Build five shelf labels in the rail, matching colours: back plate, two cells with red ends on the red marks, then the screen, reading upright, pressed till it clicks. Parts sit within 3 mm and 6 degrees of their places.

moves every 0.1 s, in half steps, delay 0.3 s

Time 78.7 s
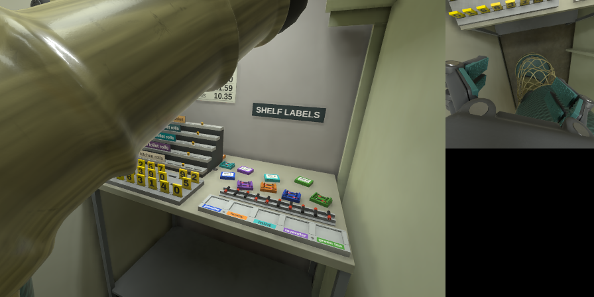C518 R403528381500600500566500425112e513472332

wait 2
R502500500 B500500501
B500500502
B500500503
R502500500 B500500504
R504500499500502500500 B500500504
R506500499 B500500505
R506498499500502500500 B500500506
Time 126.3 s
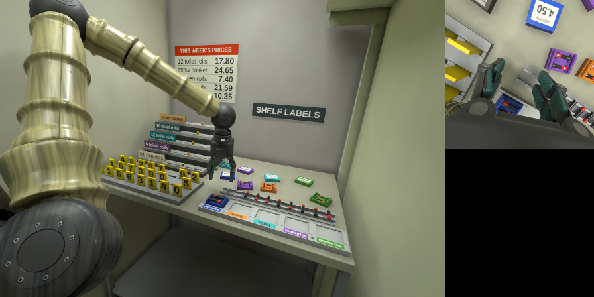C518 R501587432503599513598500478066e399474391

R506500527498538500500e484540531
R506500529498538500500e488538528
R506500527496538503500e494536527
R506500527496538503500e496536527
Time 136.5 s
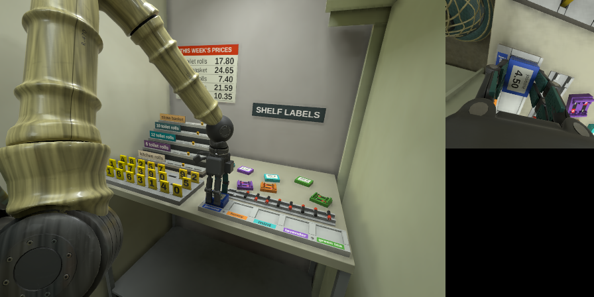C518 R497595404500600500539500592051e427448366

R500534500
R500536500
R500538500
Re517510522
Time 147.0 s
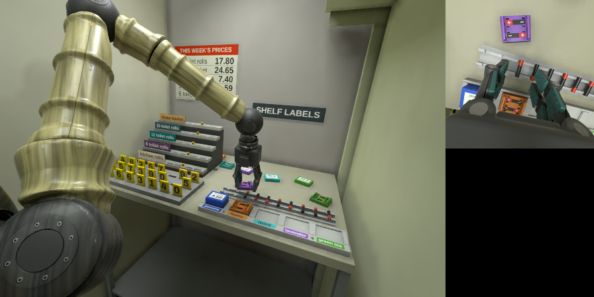C518 R525589419509598520592500461029e419468394

R498504502
R498500498502500500500
hold
hold
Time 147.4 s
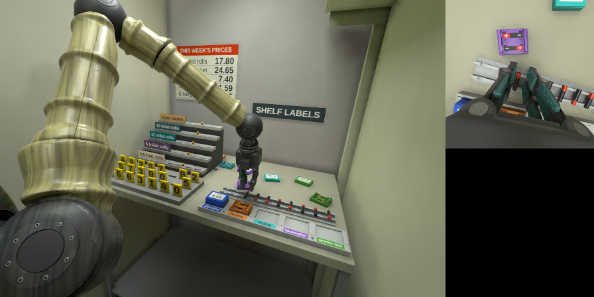C518 R526591422510597523592500461022e422468394

hold
R500516500e502510512
R502530498
R502530500
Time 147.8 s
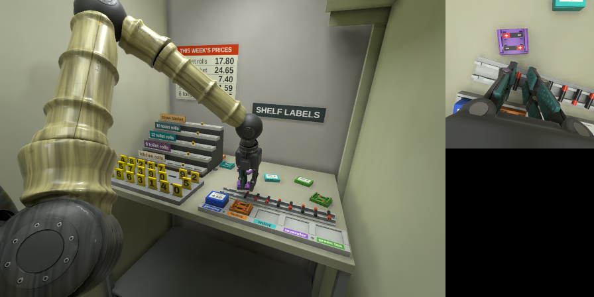C518 R526591421510597524592500461022e422468394

R502520498
R498510498
hold
hold
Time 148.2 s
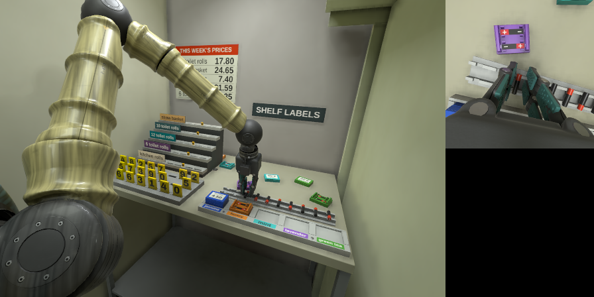C518 R527597421510597524592500461022e425469396

R500500498500500498478
hold
hold
hold
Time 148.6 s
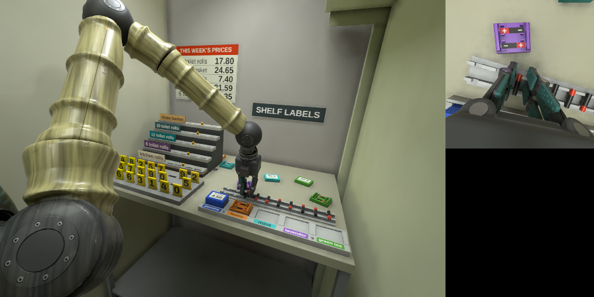C518 R526598421510597524592500461010e425469396

R500496500
R500484500
R500470498
R497462494500492500500e491486483
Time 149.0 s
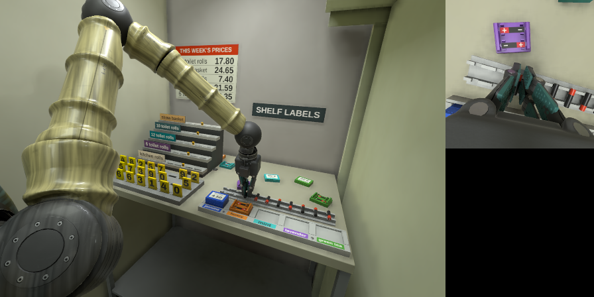C518 R526597421511597523592500461009e425469396

R495462491500482502500e499478476
R494466487500472500500e510470468
R491472483500466500500e517466463
R491480483500464500500e525466464
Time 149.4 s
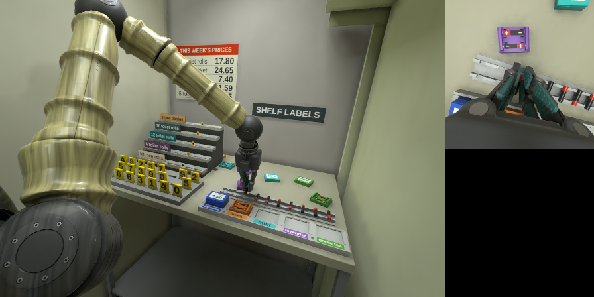C518 R526590420509597524594500466009e423466393

R491488483500462500500e529470465
R491494481500462500500e532472469
R491496481500462502500e532474471
R489498481500462500500e534476471
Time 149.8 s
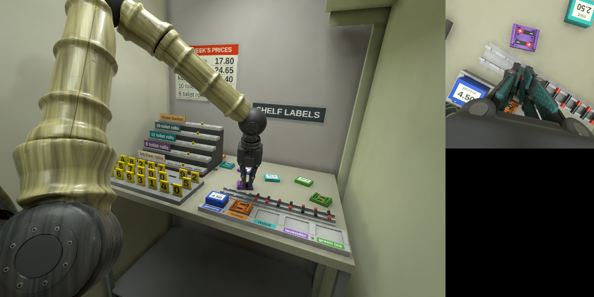C518 R524586417502597526600499493009e427459385

R491500481498464500500e532478473
R491500481498464500500e532480473
R491500483500462500500e531482473
R491498483500462500500e529482474
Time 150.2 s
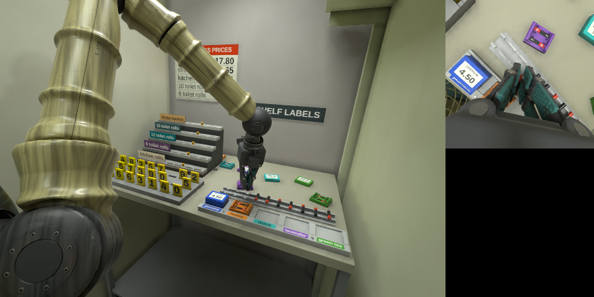C518 R522586412494597525597500524009e434454378

R491498481500464500500e529484476
R491500481500464500500e529484476
R491500481500462500500e527486476
R491498481500462500500e525488478
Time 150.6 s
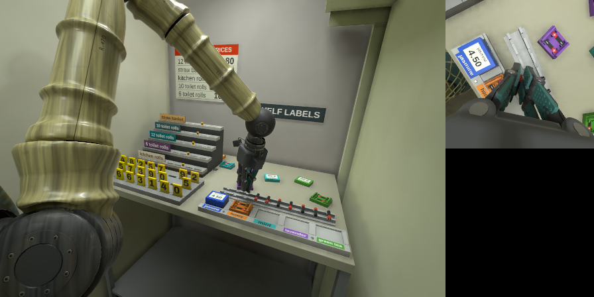C518 R520586409488597523588500547009e441450373

R491500481500464500500e525490478
R491500481500464500500e523490478
R491500481498464500500
R491504483498464500500
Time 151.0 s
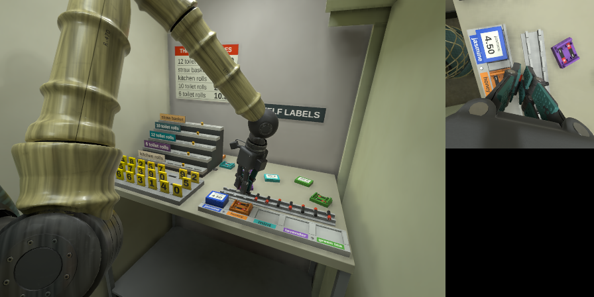C518 R519586405482597519572500570009e446447367

R492512485500466500500
R494518487500472502500e529498492
R494518489500480500500e522502499
R497516492500486500500e516502502
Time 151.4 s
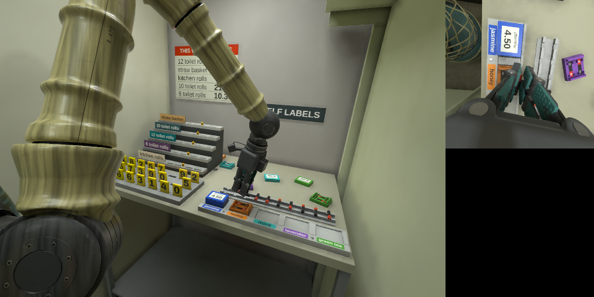C518 R517587401478597513551500586009e452445363

R497510494500490500500
hold
hold
R498500500
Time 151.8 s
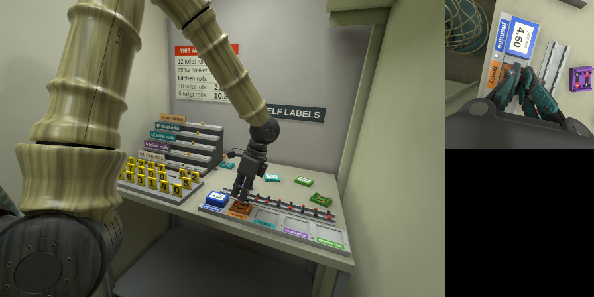C518 R516590399476597510540500592009e456445363

hold
hold
hold
R500506500
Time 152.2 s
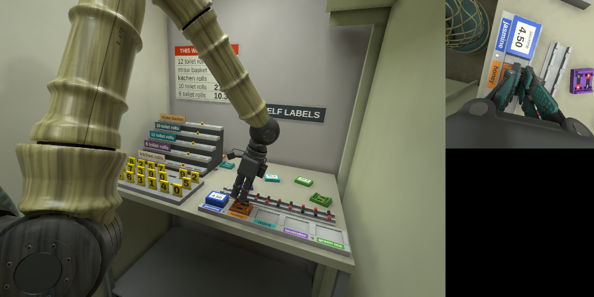C518 R516591399476597510540500592009e456445363

R500514500
R500520500
R500518500
R500516498
R498516500
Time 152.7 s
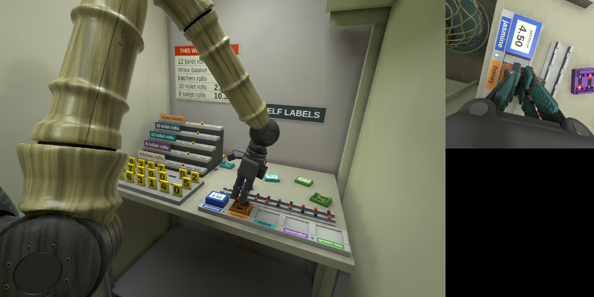C518 R516593399476597510540501592009e458446364

R498516500
hold
hold
R498508500e503502506
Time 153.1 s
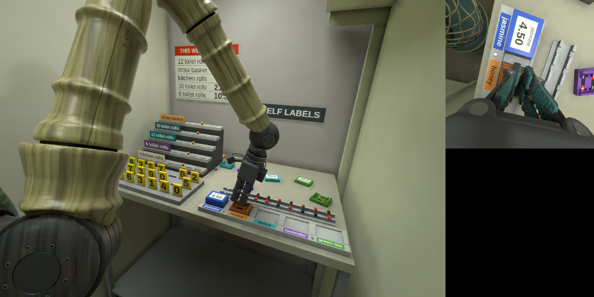C518 R516594399477597510540500592009e459446364

R498502500500500502510e498500502
R498502500500500502505
hold
hold
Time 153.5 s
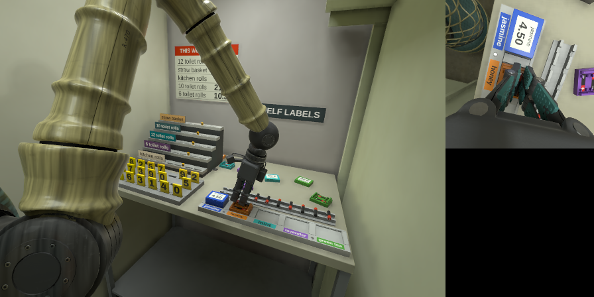C518 R516594400477597510540500592010e458446365

R500498500
R500486498
R500472500500502500500
R503468504500510500500
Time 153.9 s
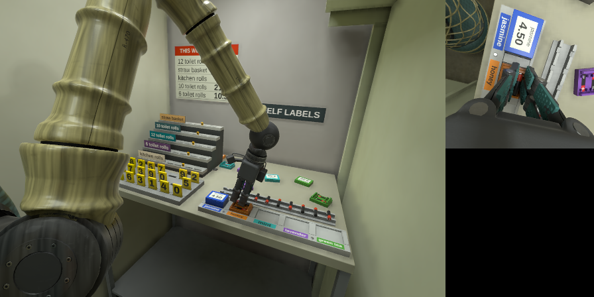C518 R516594400476597510540501592014e458446365

R505472507500518500500e472498500
R512480510500526500500e473502510
R514488514500534500508e478506515
R514494514500538500500e482506519
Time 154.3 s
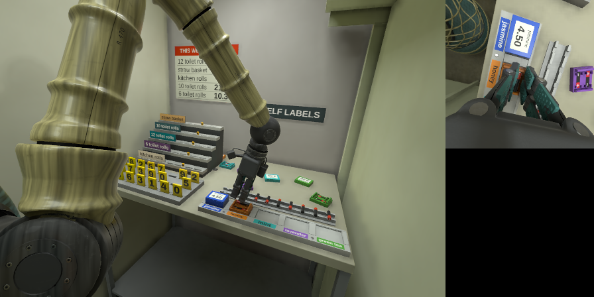C518 R517588400477597511546501589014e454445363

R514496514500538500500e481508521
R514498516500536500500e483508521
R514498516500536498500e481512521
R514500514500538498500e479512523
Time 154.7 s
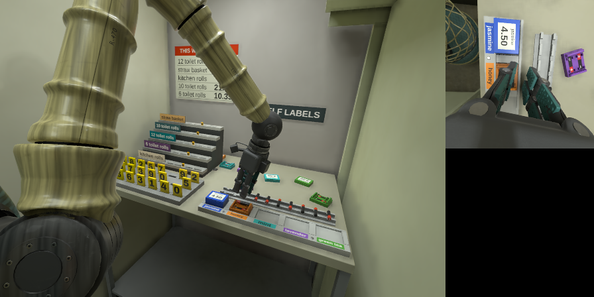C518 R520587403480597516565501576022e450447367

R514500514502538500500e481512525
R514500514502536500500
R516500514500536500500
R514498514500538500500
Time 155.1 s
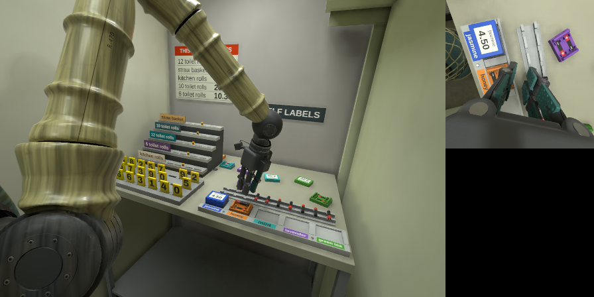C518 R523586406486597521584500555022e446449372

R514498514500538500500e474520530
R514498514500536500500e472522532
R516500516500536498500e474522530
R516500516500538498500e476522528
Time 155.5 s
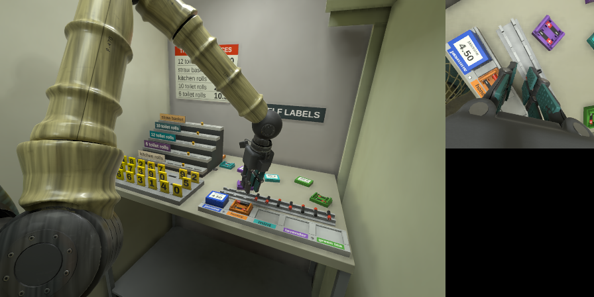C518 R527586409492597525596500529022e441453378

R514500514500538500500e474524530
R514500514500536500500e474526532
R514500514500536500500e474526532
R514506512502536500500e478528531
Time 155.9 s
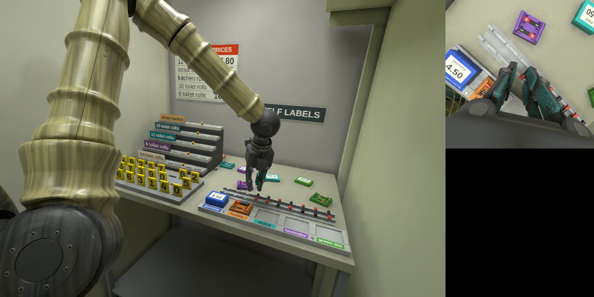C518 R530586413500597525600500502022e436458384

R514512512502534500500e484528531
R512518510500528500500
R509518509500520498500
R505514505500514498500
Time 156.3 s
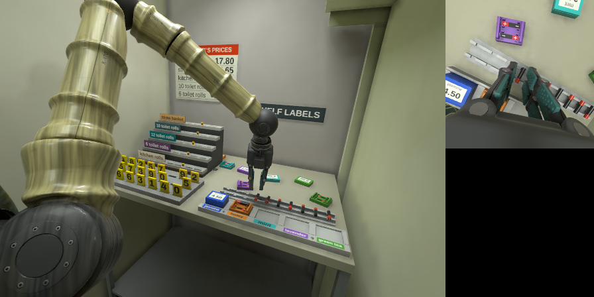C518 R534588416507597525596500472022e431464391

R502508502500510500500
R500504500
R500502500
hold
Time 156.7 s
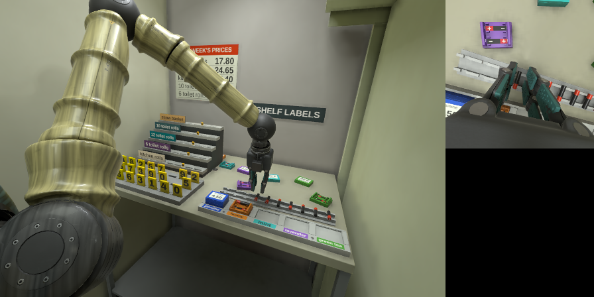C518 R535591417510597524592500461022e431467395

hold
hold
R500514500
R500528500
R500530500e514510514
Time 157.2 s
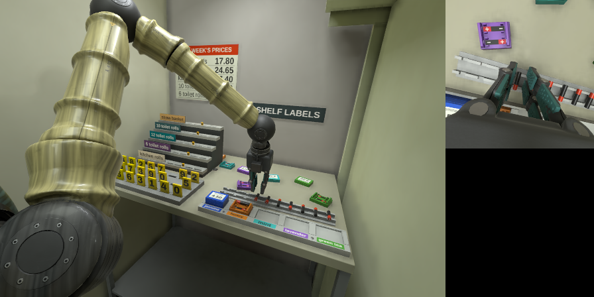C518 R535591417510597524592500460022e431467395

R500522500
hold
R500502498
hold
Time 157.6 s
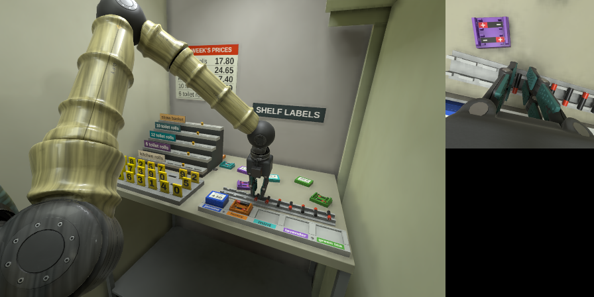C518 R535597418510597523592500460022e434469397

R500500500500500500478
hold
hold
hold
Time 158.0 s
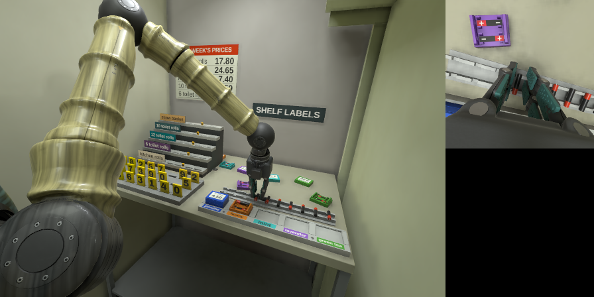C518 R536597417510597523592500460020e434469398

R500492500
R498478500
R495466497500496500500
R493460491500486500500e487482478
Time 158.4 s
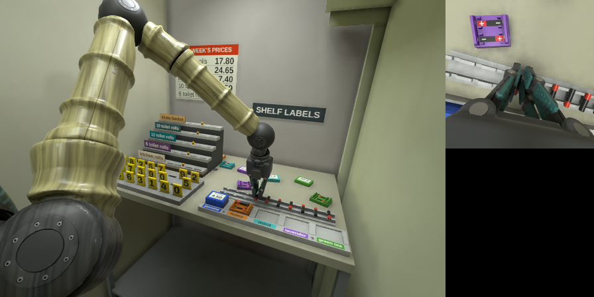C518 R536597418510597523592500460009e434469397

R488464488500476500500
R486470484500468500500
R483476480500464500500
R481482479500464500500e515468463
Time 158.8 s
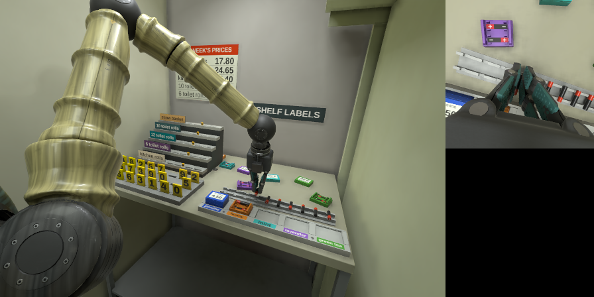C518 R534589416508597524595500469009e431465392

R481490481500464500500e516474467
R481496481498462500500e520476469
R483500480498462500500e524476468
R483500478500462500500e524476468
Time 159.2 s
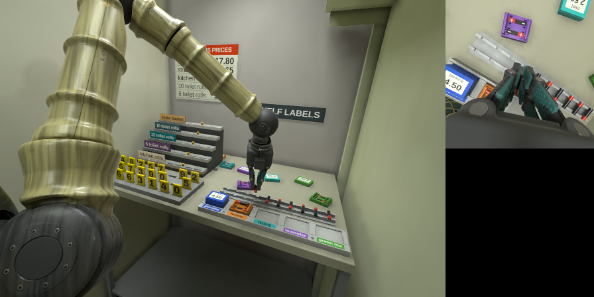C518 R530586412501597526600500496009e434457384

R481500481500462502500e524478468
R479498481500464502500e522480469
R481498481500464500500e520480471
R483500478500462500500e520482471
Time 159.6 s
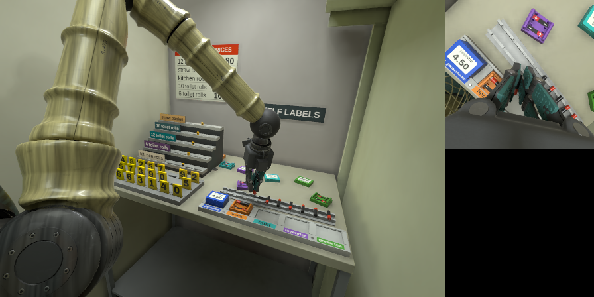C518 R526586407493597525596500528009e439452377

R483500478500462500500e520484471
R483500480500464500500e518484471
R481498481500464500500e516484473
R481500479498462500500
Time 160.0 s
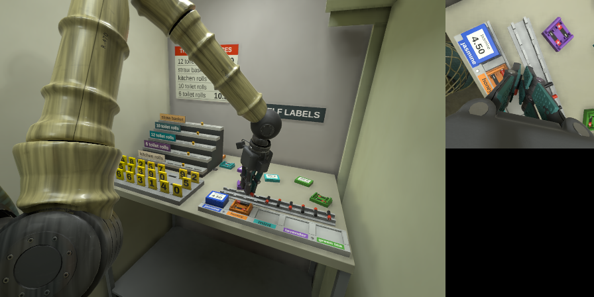C518 R523586403487597522586500550009e444449370

R481500479498462500500
R481500481500462500500e515488476
R483502480500464500500e515490480
R483508482500466500500e518492483
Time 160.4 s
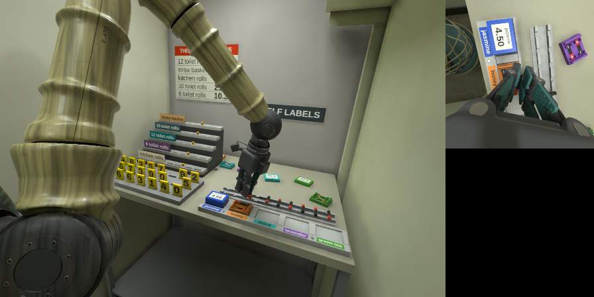C518 R519586399482597517569500572009e447445364

R486516484500470500500e520496487
R488520486500476500500e523498493
R490518489500482500500e520500497
R493512493500488500500
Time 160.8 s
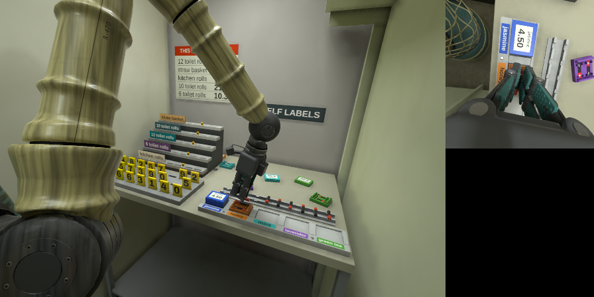C518 R515588395478597512547500588009e451443360

R495506497500494500500
R498502498
hold
R500500500
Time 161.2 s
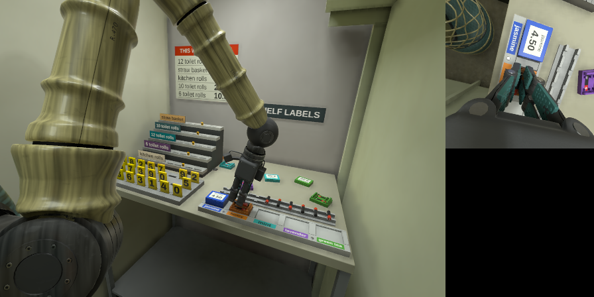C518 R514591393477597510540500592009e454443360

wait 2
R500508500
R498514500
R498518500
R498516500
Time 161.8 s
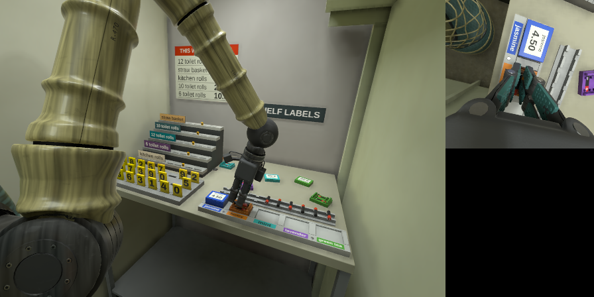C518 R514592393477597510540500592009e455444360

R500516498
R500518500
hold
hold
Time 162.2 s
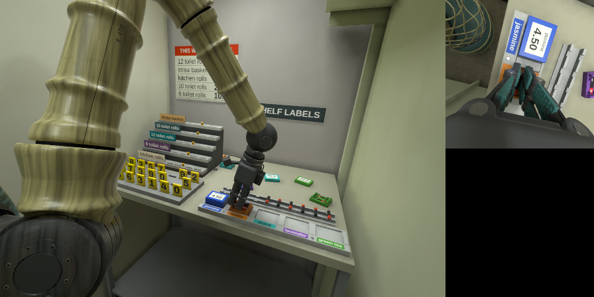C518 R514594394477597510540500592009e457444361

R500510500e505506505
R500504500500500502510
R500502500500500502505
hold
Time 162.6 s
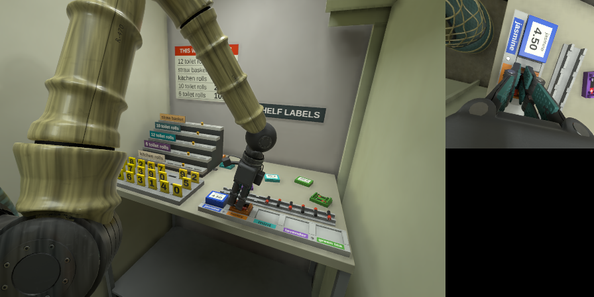C518 R514594394477597510540500592009e457444361

hold
R500498500
R500486500
R499470504
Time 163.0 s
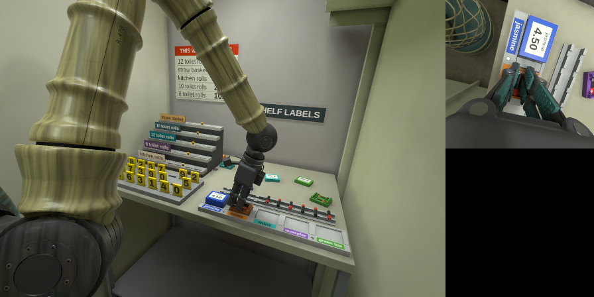C518 R514594393477597510540500592014e457444361

R500462526500500498500e464498505
R500468555497500496500e459508526
R500484587497498496500e466520547
R503496605497500494540e474530560
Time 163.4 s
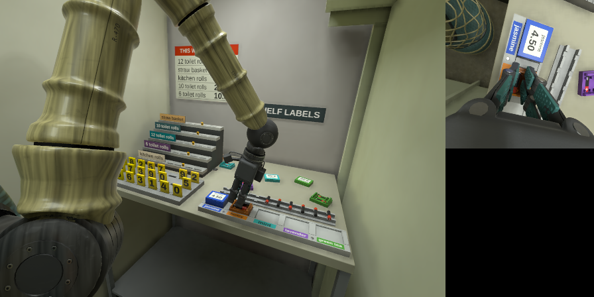C518 R514589396477597510540500592014e453444360

R504500611497500494540e479534564
R502500613499500494540e481538563
R502502615499500494533e483540563
R502502615499500494500e485540561
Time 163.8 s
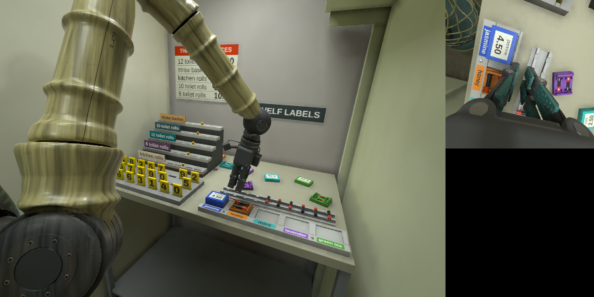C518 R515587419481598507539501592038e446449372

R504502615499500494500e487544561
R504500613499500494500e488546558
R502500613499500494500e490548558
R504500613499500494500e492550558
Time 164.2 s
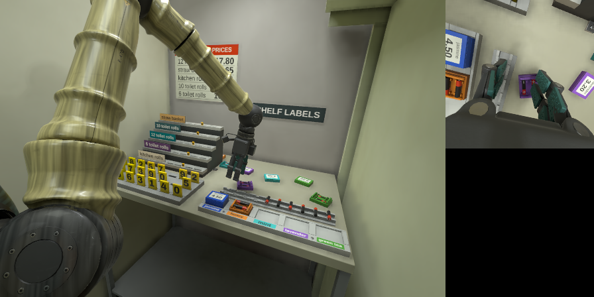C518 R515587441485599505539501592059e442459386

R504502615499500494500e496552557
R504502615499500492500e498556557
R504502613501500492500e500558555
R504500613501500494500e506562554
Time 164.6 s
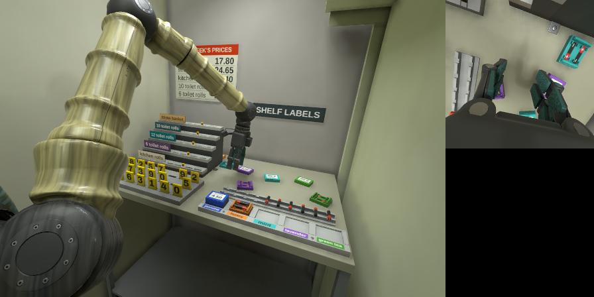C518 R516587469490599503539502592059e440470399

R504500613499500494500e512564553
R504500615499500494500e518568552
R502502615499498494500e521572549
R498500611499498494500e523576547
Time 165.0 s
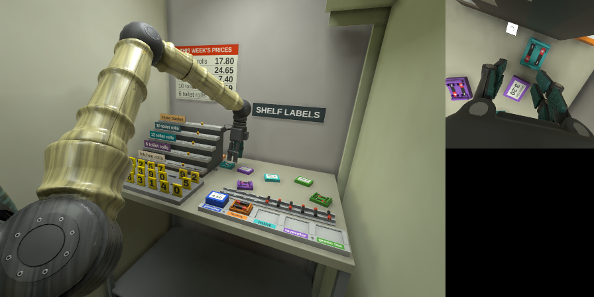C518 R517588490494600501539501592059e441484411

R479500608501500494500e516572542
R457500597501500494500e503562534
R432500573e481544523
R416502548e461524512
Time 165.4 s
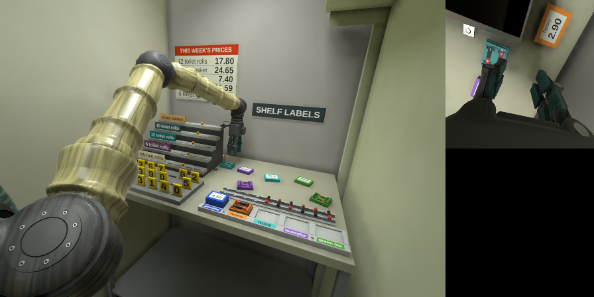C518 R514588517499600499538501592059e445500422

R423510527
R444522516
R469526507
R488522502
